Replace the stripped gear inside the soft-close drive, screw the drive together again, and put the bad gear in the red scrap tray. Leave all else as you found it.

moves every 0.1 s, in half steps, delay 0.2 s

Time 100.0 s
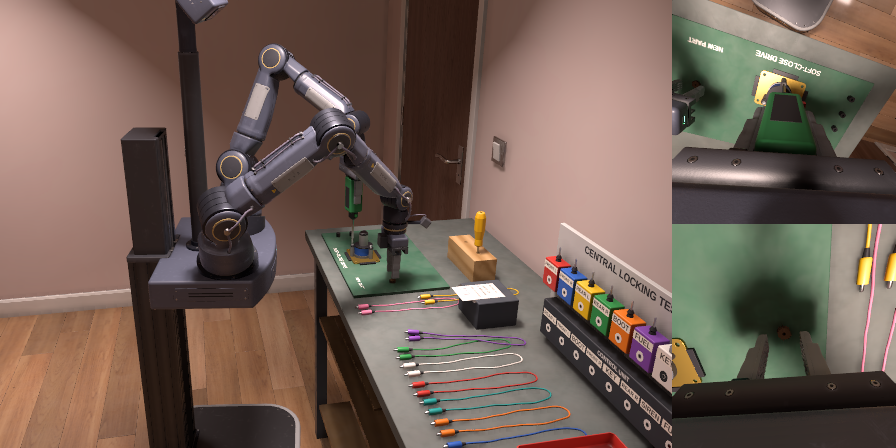C522 R543706659500600500519500402036e499594621 L516666702499600500460500591042e459569738

L496520501499494498500
L496518501500488500500
L498514501500484500500
L496494501498488501500
L499476498
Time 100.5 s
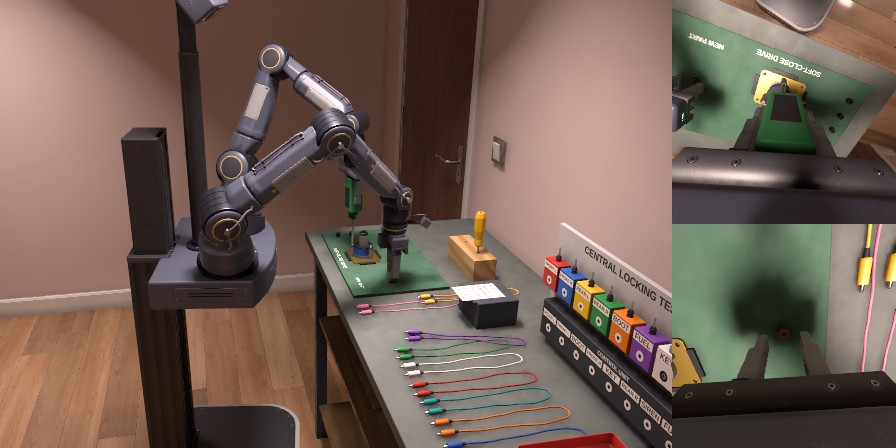C522 R543706659500600500519500402036e499594621 L516666702499600500455499589042e459569738

L520470482499508498500
L542478466501516497500
L554494470500516500500
L551502483500510500500
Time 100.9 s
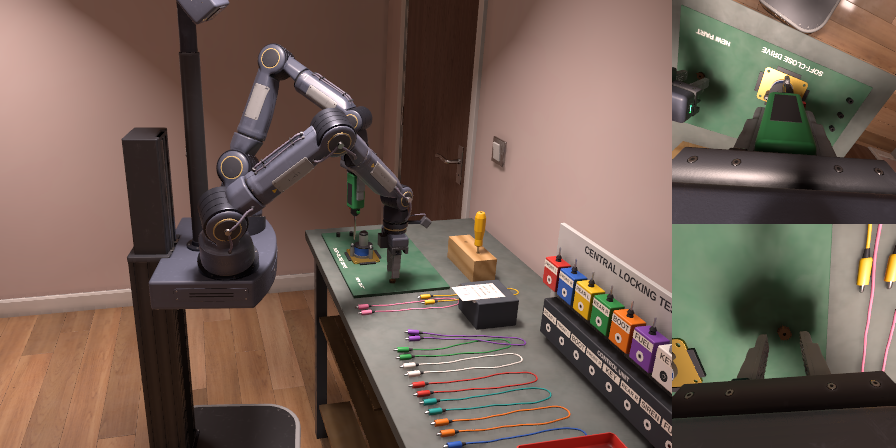C522 R543705659500600500519500402036e499594620 L519662700500600500455500589042e458569738

L541504497
L525502503
L511504502
L503510501
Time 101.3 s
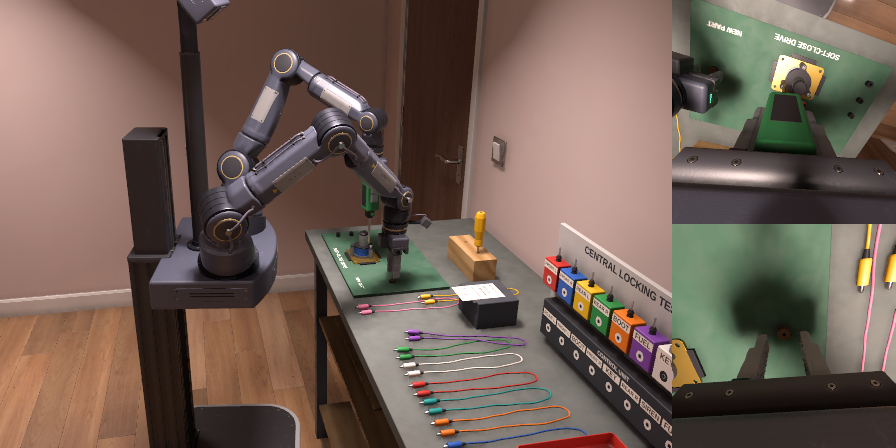C522 R543706659500600500519500402036e499594620 L529663697499600500461500592042e468572735

L498514501
L498514501
L497514499
L497518499
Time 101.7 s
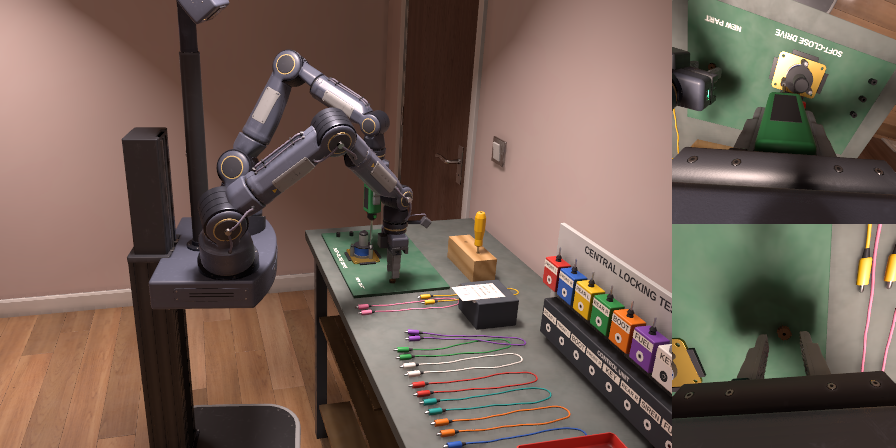C522 R543705659500600500519500402036e499594620 L530665697500600500460500592042e469573734

L497520499
hold
hold
hold
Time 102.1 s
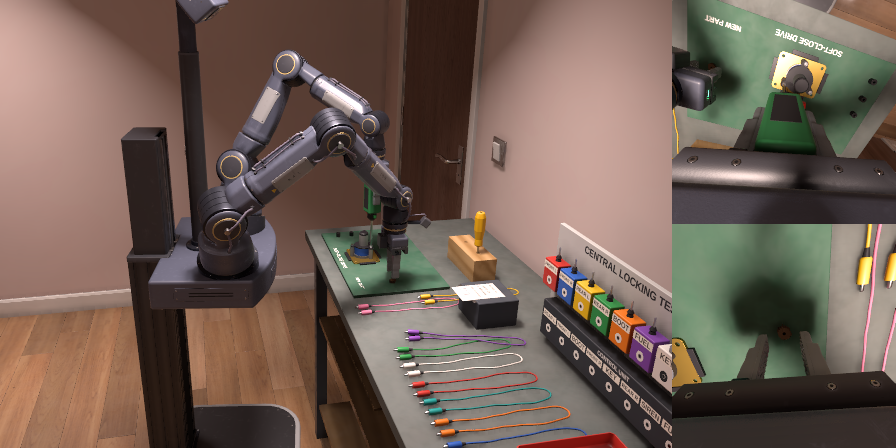C522 R543706659500600500519500402036e499594621 L530665697500600500460500592042e470573734

hold
L497520499
hold
hold
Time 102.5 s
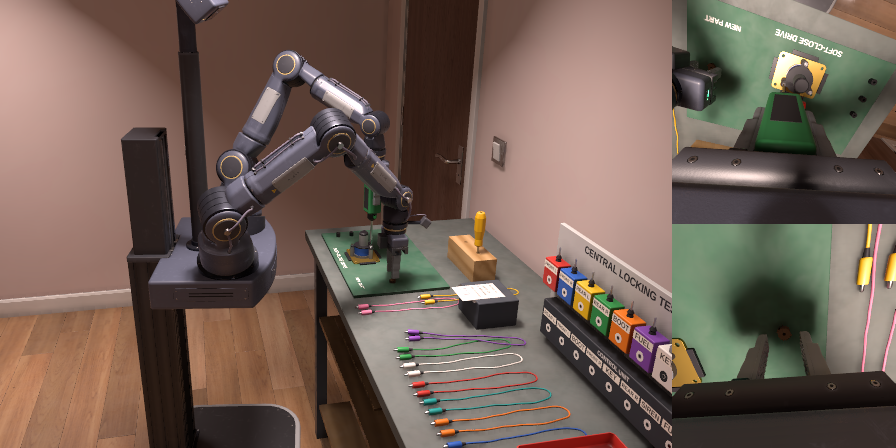C522 R543706659500600500519500402036e499594621 L530665697500600500460500592042e470573734

L497520502
hold
hold
L497520499
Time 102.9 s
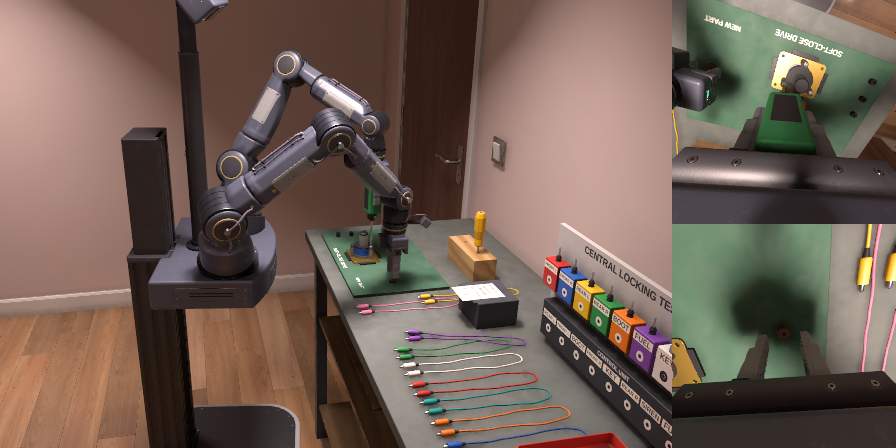C522 R543706659500600500519500402036e499594621 L530665697499600500460500592042e470573734

hold
L497520499
hold
L496520501
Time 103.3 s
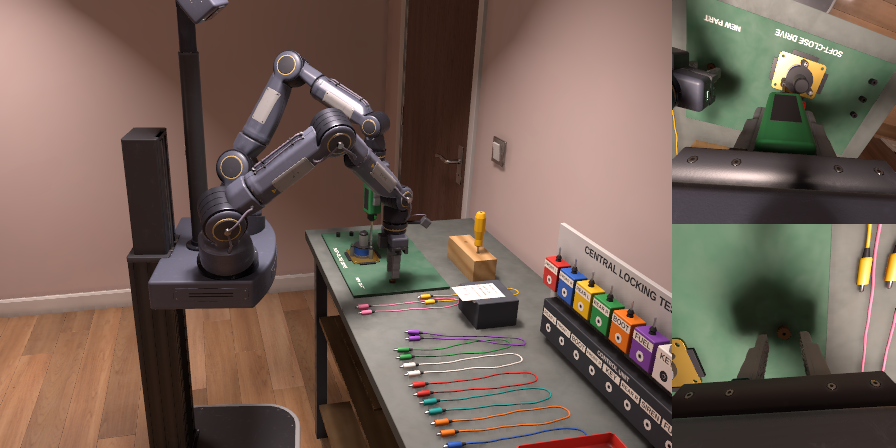C522 R543706659500600500519500402036e499594621 L530665697499600500460499592042e470573734

hold
hold
L498522501
hold
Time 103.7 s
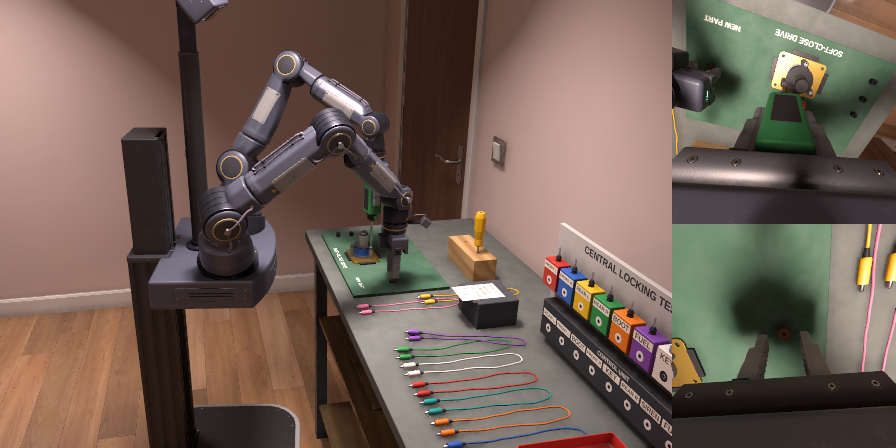C522 R543706659500600500519500402036e499594621 L530665697500600500460500592042e470573734

L497520499
L496522501
hold
hold
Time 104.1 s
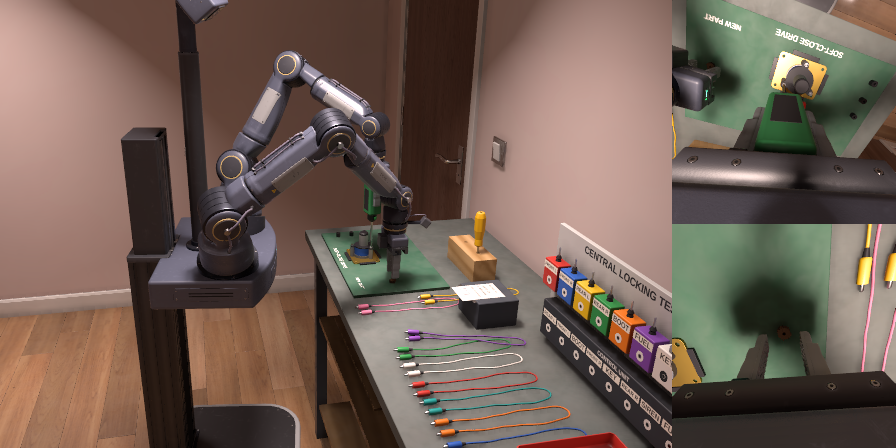C522 R543706658500600500519500402036e499594621 L530666697499600500459499591042e470573734

hold
L498520501500500500500
L498520501500496500500
L498518501500488500500
L496512501499484498500
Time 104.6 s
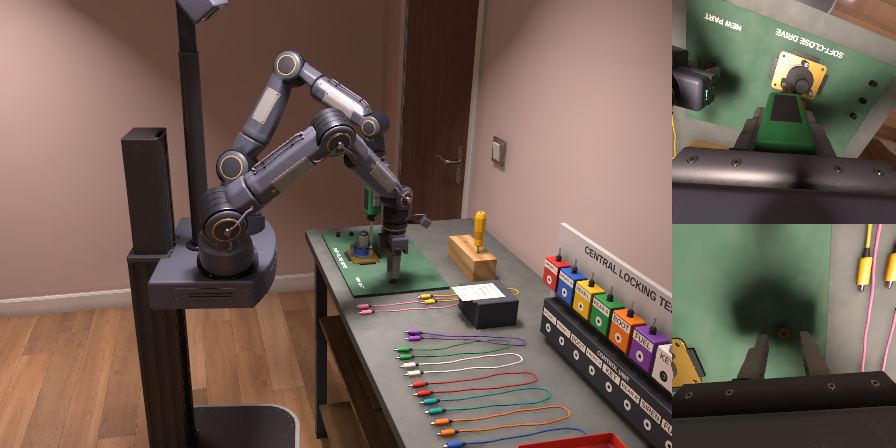C522 R543706659500600500519500402036e499594621 L530666697499600500458499591042e470573734

L496494501499488498500
L496476505
L501470531500508500500
L503476556500518500500e484492520
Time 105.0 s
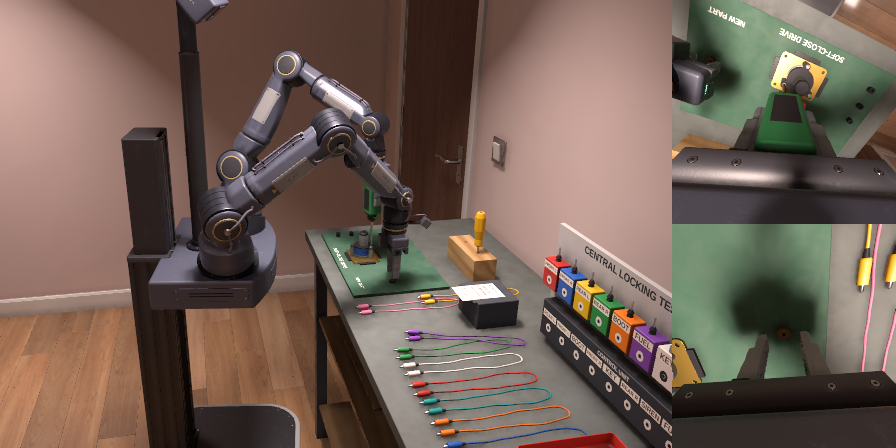C522 R543706659500600500519500402036e499594620 L530665697499600500451500587042e469573734

L494492564500516500500e481494522
L482500552500510500500
L478504536
L483502521
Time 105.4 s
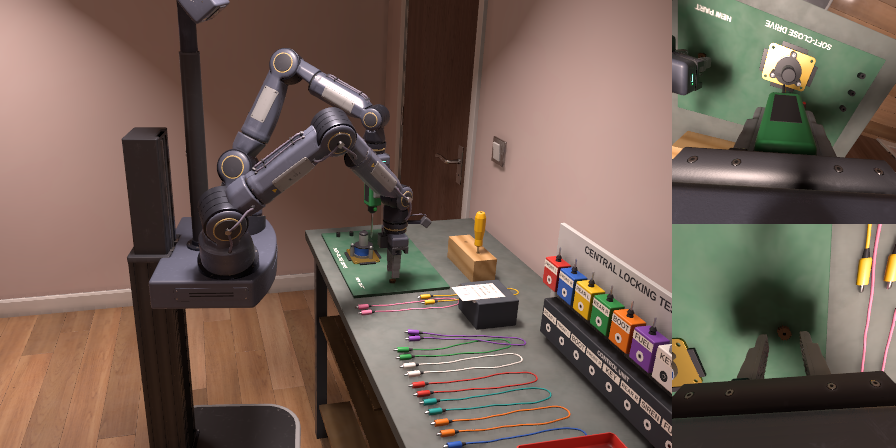C522 R543706659500600500519500402036e499594620 L530662708499600500460500591042e464571739

L489506509
L493510504
L497512499
L499514498
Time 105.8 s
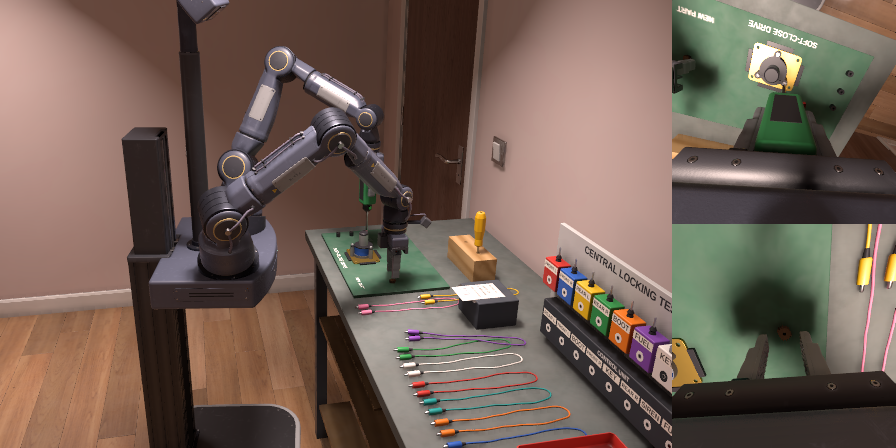C522 R543705659500600500519500402036e499594620 L527663712499600500461500592042e462571740

L497514499
L497516499
hold
L497518499
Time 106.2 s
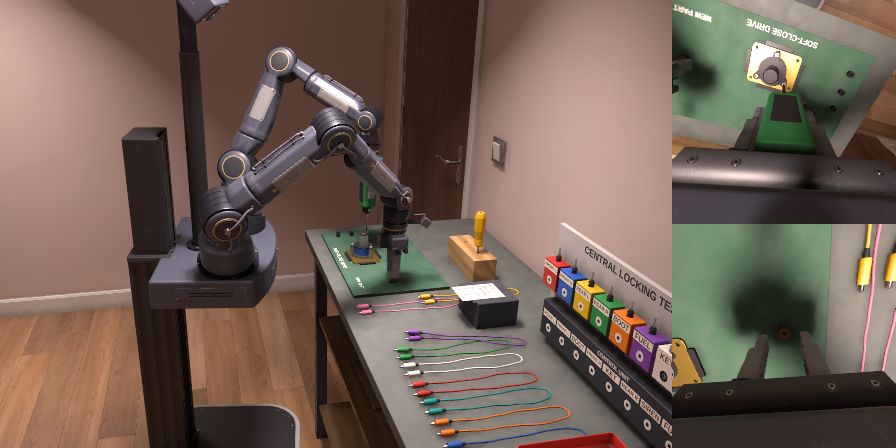C522 R543705659500600500519500402036e499594621 L527665712500600500461500592042e463571740

hold
hold
hold
hold
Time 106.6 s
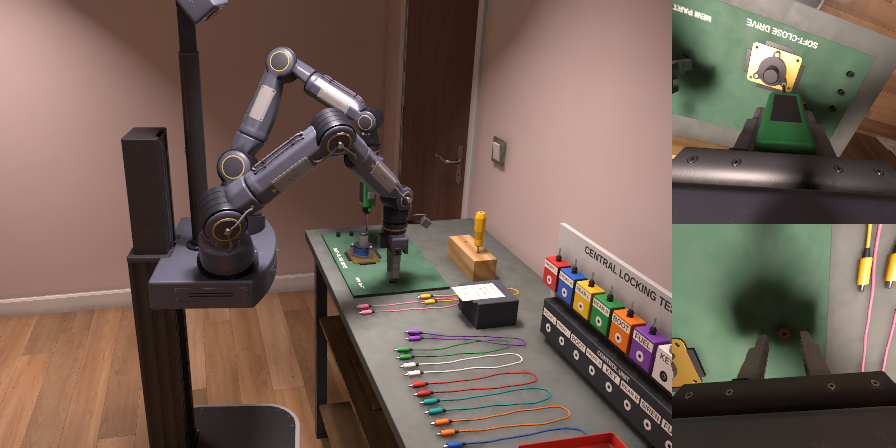C522 R543706659500600500519500402036e499594621 L527665712500600500460500592042e464571740

L496518501
hold
L496518501
hold
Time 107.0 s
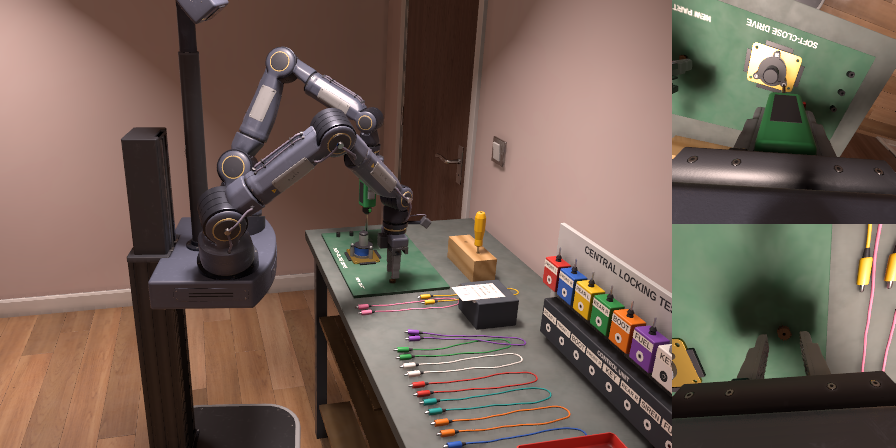C522 R543706659500600500519500402036e499594621 L527665712499600500460500592042e464571740

L498518501
hold
L497518499
L496518501
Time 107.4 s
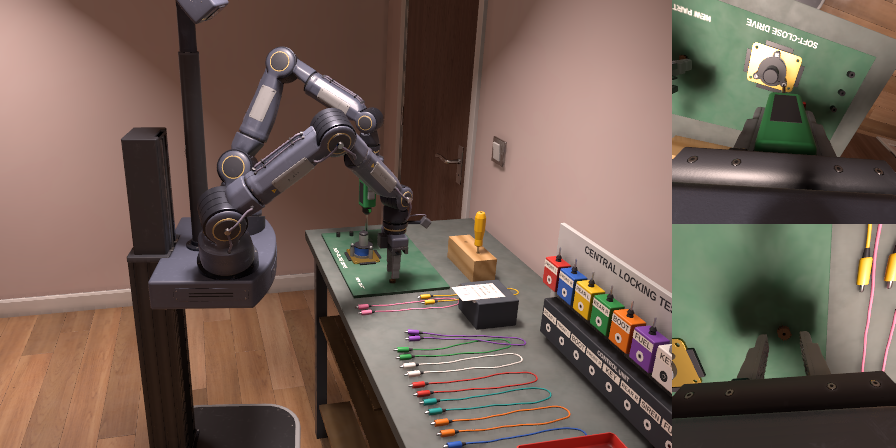C522 R543706659500600500519500402036e499594621 L527665712499600500461500592042e464571740

hold
hold
L497518499
hold
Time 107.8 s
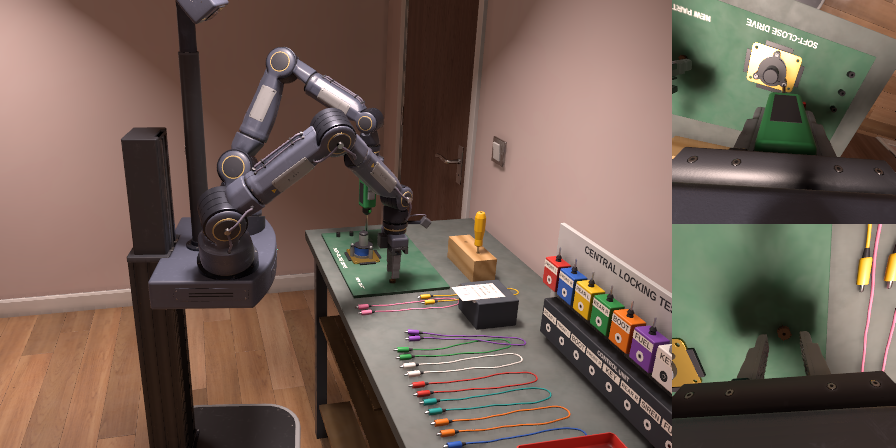C522 R543706659500600500519500402036e499594621 L527666712499600500461500592042e464571740

L496520501
hold
L497522502
hold
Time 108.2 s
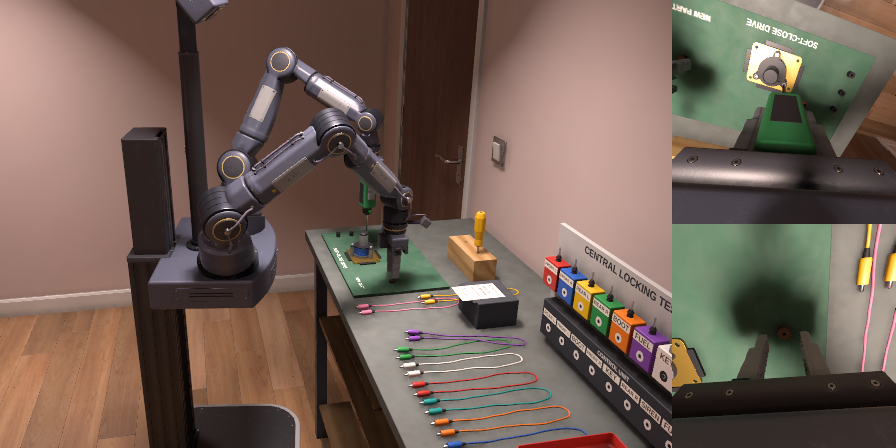C522 R543706658500600500519500402036e499594621 L527666712499600500460500592042e464571740

hold
hold
hold
hold
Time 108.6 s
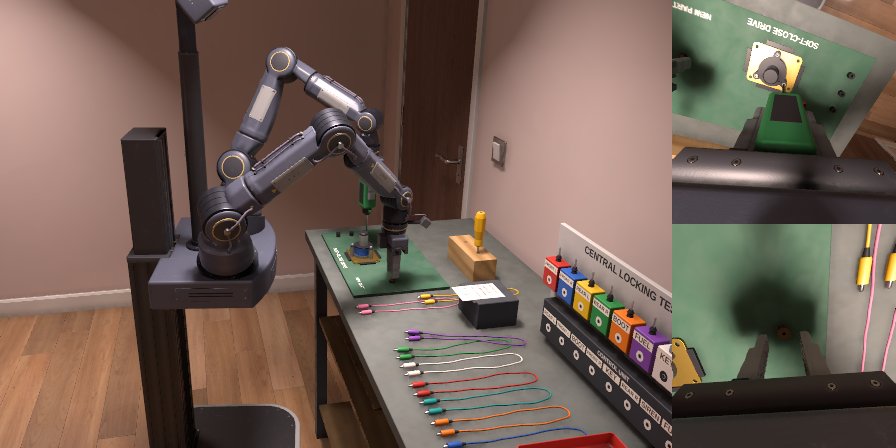C522 R543706658500600500519500402036e499594621 L527666712499600500459500591042e464571740

hold
hold
L496520501
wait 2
L496520501500500500500
L496518501500494500500
L496516501500488500500
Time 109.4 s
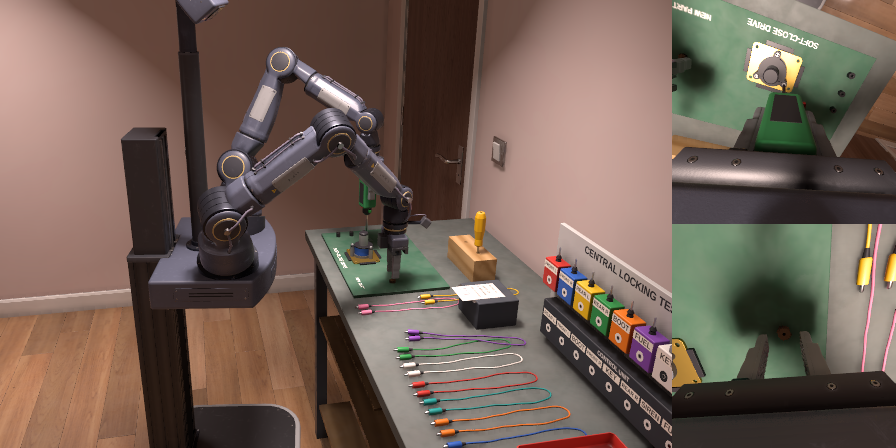C522 R543706659500600500519500402036e499594621 L527666712499600500459500591042e464571740

L496512501500484500500
L496494501500488500500
L497470502
L494444509500498500500
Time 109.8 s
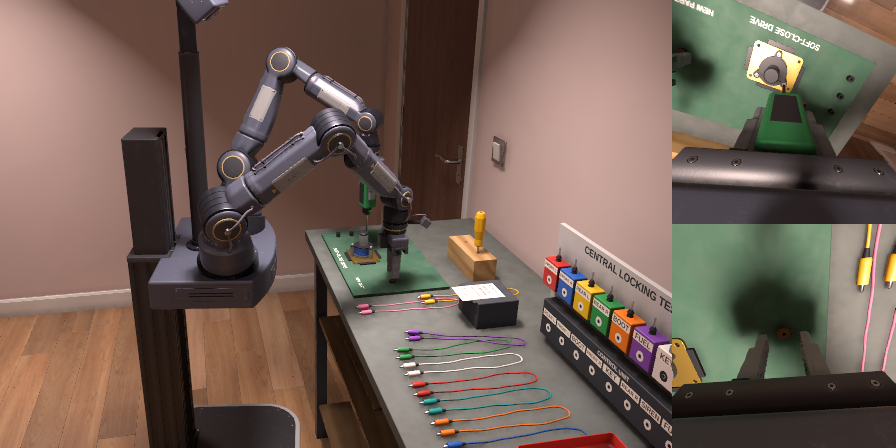C522 R543706659500600500519500402036e499594620 L527666712499600500452500588042e463571739

R497500499 L494428516
R497510499 L493434519
R499522498 L495444518
R499528498 L496460512
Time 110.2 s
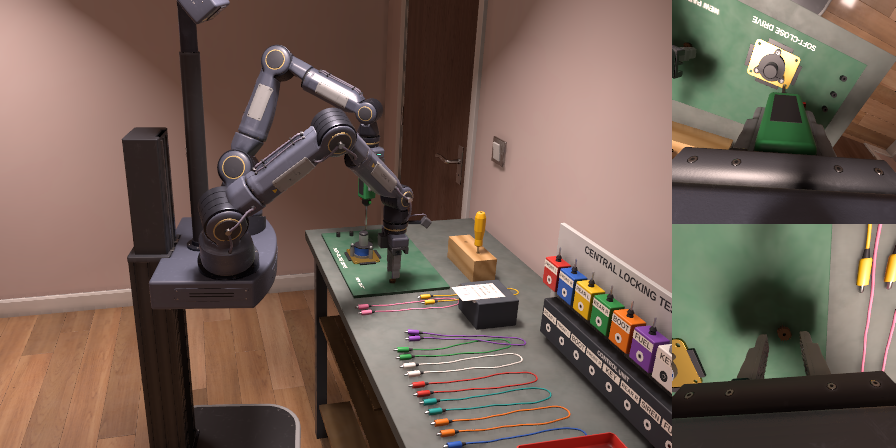C522 R543706659500600500519500402036e499594621 L527655714499600500451500587042e457569741

R497526499 L497472507
R497514499 L497486502
hold
L497496499
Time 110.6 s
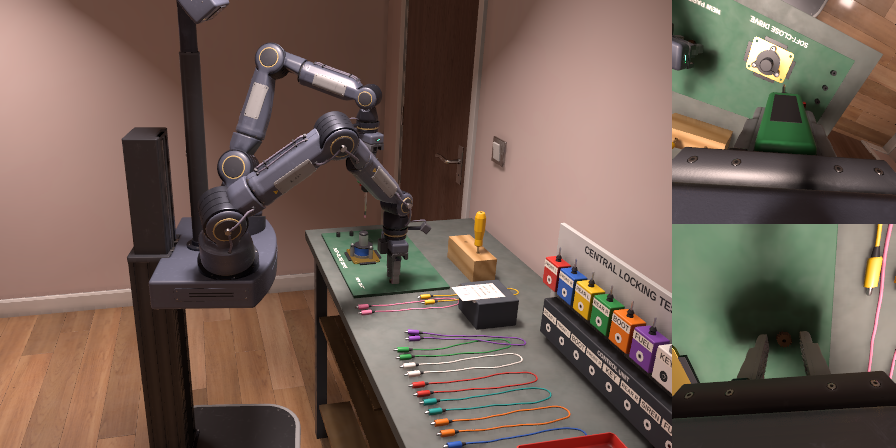C522 R543710659500600500519500402036e501597622 L526649717499600500451500587042e455568742

R497500499500500500464
hold
hold
hold
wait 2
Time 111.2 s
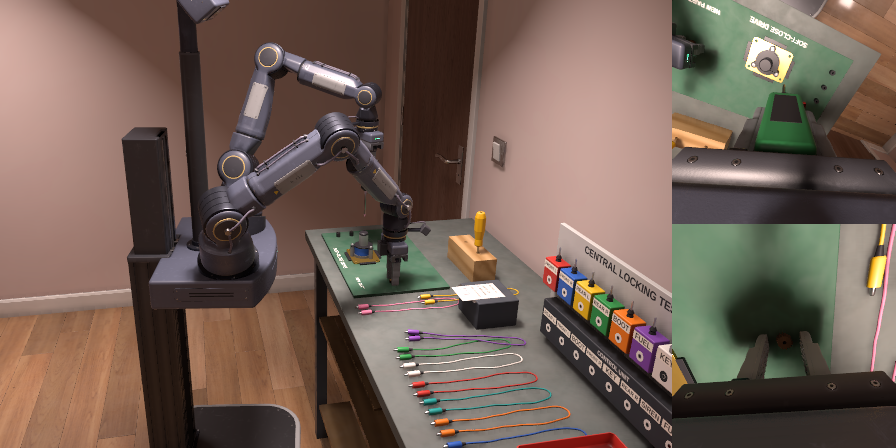C522 R543711659500600500519500402032e501597622 L526648717499600500451500587042e455568742

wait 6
R499500498
hold
hold
R499482498 L499494498500484500500
R499462498 L499492498500464500500
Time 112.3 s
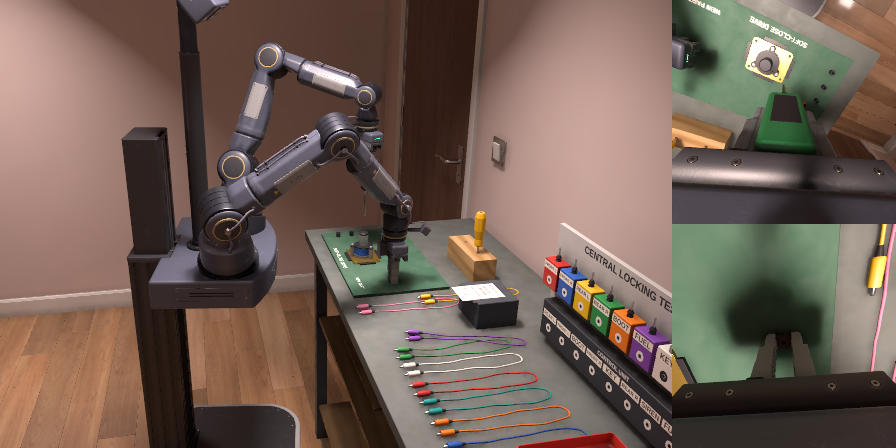C522 R543711659500600500519500402016e501597622 L526648717499600500451500587042e455568742

R497436499e478470481 L497488499500440500500
R497416499e471462478 L497484499500420500500
R499402498e467458479 L497482499502408499500
R497398499e464460481 L497482499502402499500
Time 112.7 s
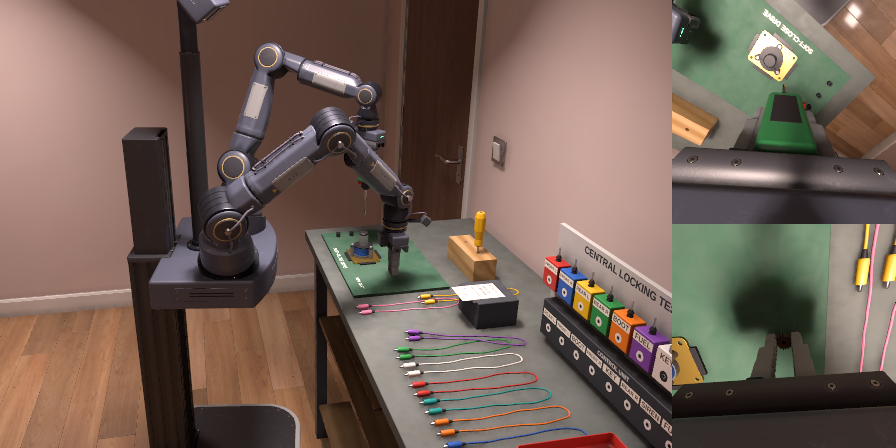C522 R543700658500600500519500402016e497591619 L526646717499600499422500562042e454568741

R497404499 L497482499500400500500
R497414499 L499480498500398500500
R499434498 L499480498500400500500
R499456498 L497482499500400500500
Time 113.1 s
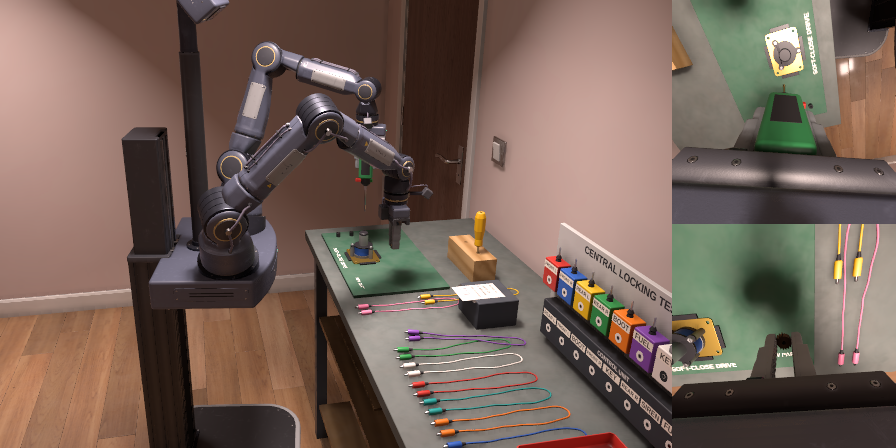C522 R543680659500600500519500402016e490583615 L526643717500600500400500496042e453567739

R497476499 L497484499500404500500
L499484498502416499500
R497498499 L499488498502434499500
L497490499500456500500
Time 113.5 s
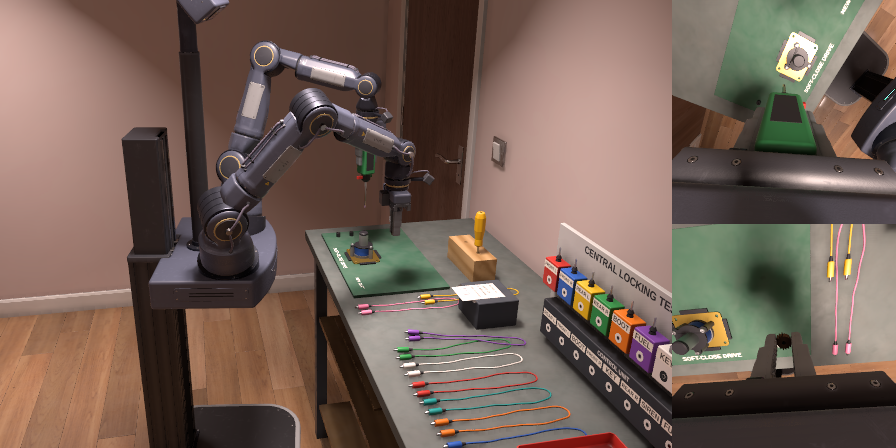C522 R543674659500600500519500402016e488582614 L526640717500600500423500436042e452566737

L497494499500478500500
L497496499500492500500
hold
hold
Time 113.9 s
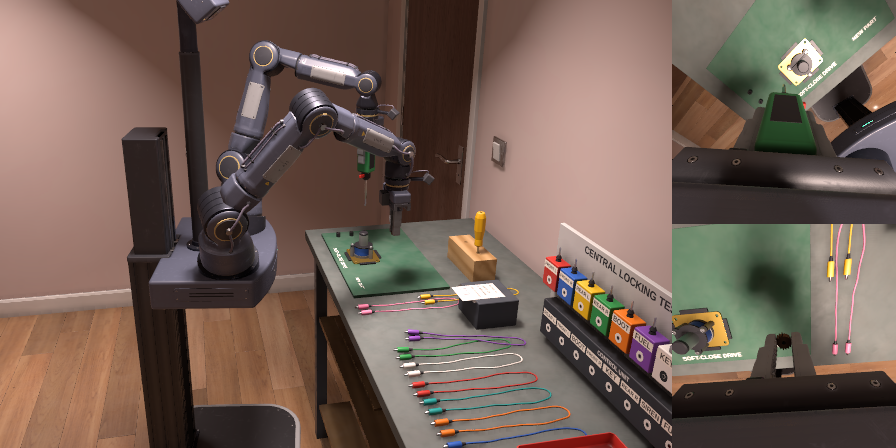C522 R543674659500600500519500402016e488582614 L526639717500600500438500422042e452566737

L497496499
hold
B501495501
B503486504
B505475507
B507465509
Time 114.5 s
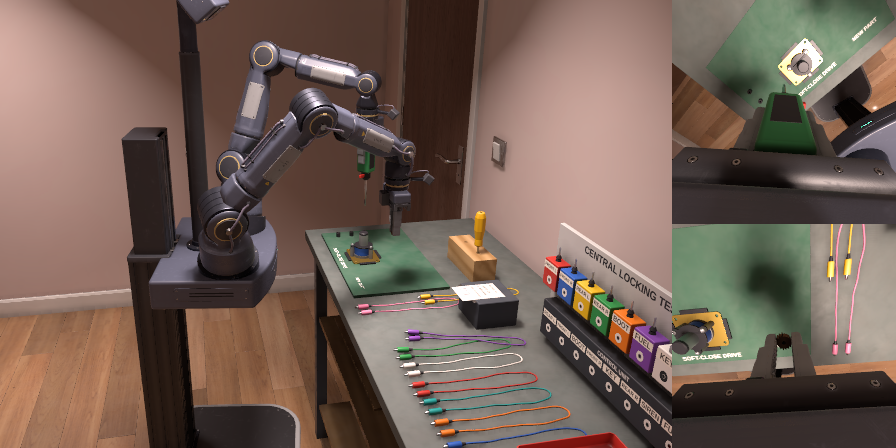C522 R543674658500600500520500402016e488582613 L526639717500600500438500421042e452566735

B509456511
B511448514
B513442516
B514437517
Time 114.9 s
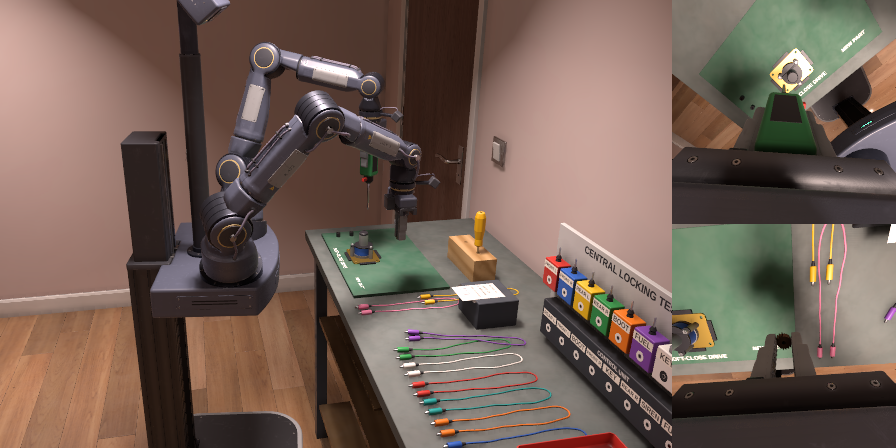C522 R547674646500600500522500402016e494582598 L529639704500600500440500420042e454566719

B515431518
B516430519
B516428520
B516430519
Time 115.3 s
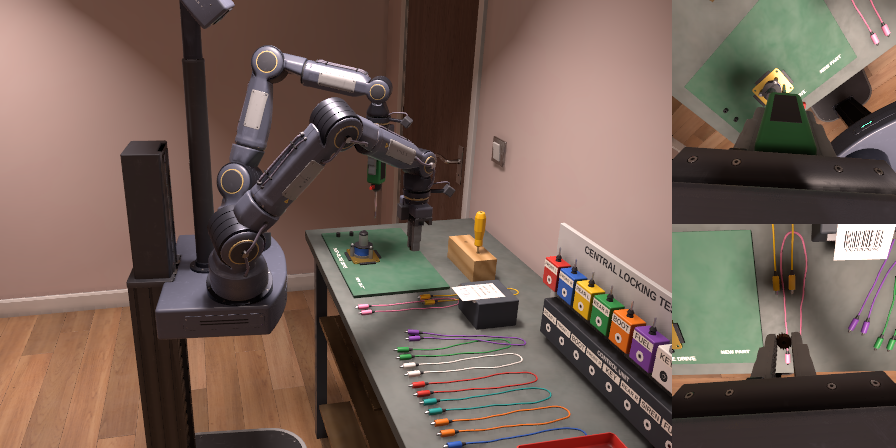C522 R554674629500600500526500404016e501582582 L533639686500600500444500417042e457566701

B515432518
B514437517
B512442515
B511449514
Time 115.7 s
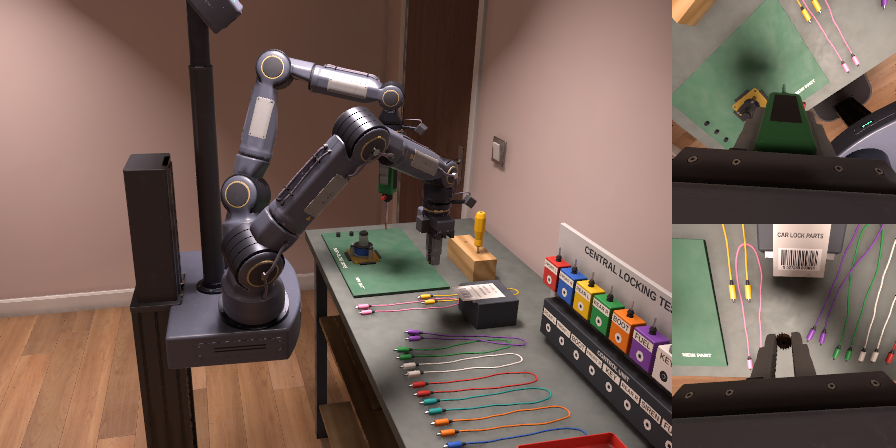C522 R563674608500600500532500405016e514582558 L539639664500600500448500414042e462566675

B509458511
B507467509
B505476506
B503487504
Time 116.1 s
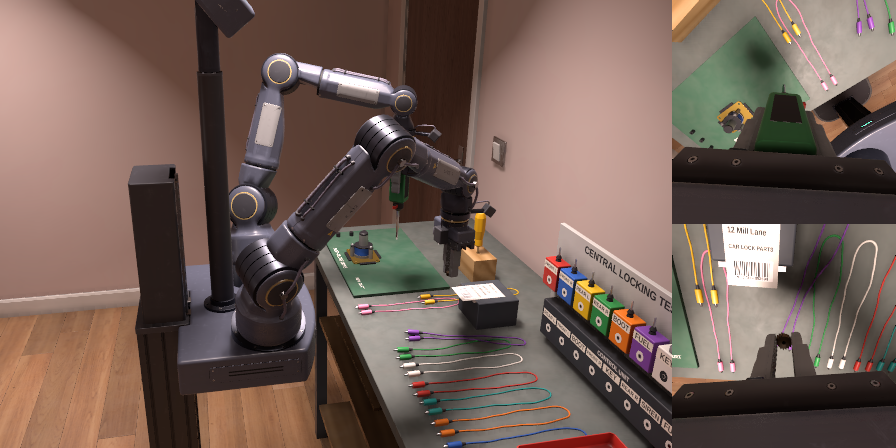C522 R571674593500600500535500406016e523582541 L545639647500600501452500412042e467566656

hold
hold
hold
hold
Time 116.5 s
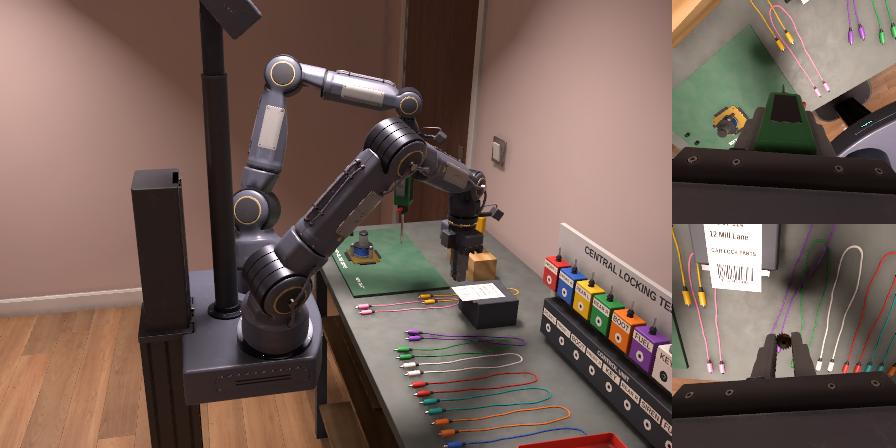C522 R573674588500600500537500407016e526582535 L546639643500600500453500412042e469566650

hold
hold
hold
R499478496
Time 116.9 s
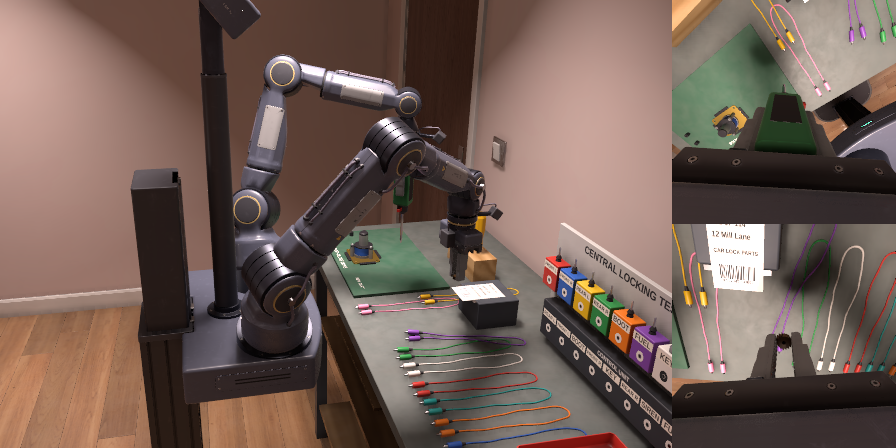C522 R573674589500600500537500407016e526582536 L546639643500600500453500412042e469566650

R500458486
R509448458
R519458426
R528474400
